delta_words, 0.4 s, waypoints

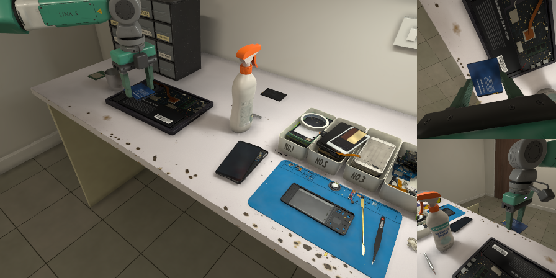R -199 392 729, 0 100 0, 74 0 67, 61. Base. Camera 532, 0 62 78, 100 0 0

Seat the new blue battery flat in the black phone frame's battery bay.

R right 1 near 1 close 4 B500445507
